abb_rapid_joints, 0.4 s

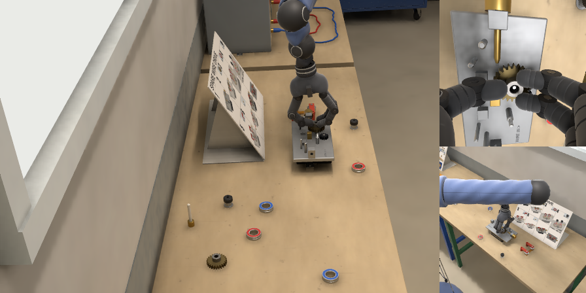R joints 90 54 -123 114 -63 -6 -26, 563 -352 86, -14 1 -99, -98 10 14, 9, tips 0 -18 158, 15 13 160, -15 14 160. Torso joints 929. Base. Camera 829 1416 1124, 2 -85 -52, -100 3 -8
MoveAbsJ [89.9,53.7,-123.1,114.2,-63.2,-6.0,-26.5], vmax, fine, tool0;
g_MoveTo 9.0;
Set_thumb [0.0,-17.7,158.4];
Set_index [15.2,13.3,160.1];
Set_middle [-15.2,14.4,160.3];
Set_torso [929.0];
Set_base [0.0,0.0,0.0];

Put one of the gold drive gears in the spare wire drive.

MoveAbsJ [88.6,53.3,-123.1,113.2,-62.3,-6.7,-27.0], vmax, fine, tool0;
g_MoveTo 0.0;
Set_thumb [0.0,-7.6,153.1];
Set_index [15.2,4.3,154.3];
Set_middle [-15.2,4.7,155.1];
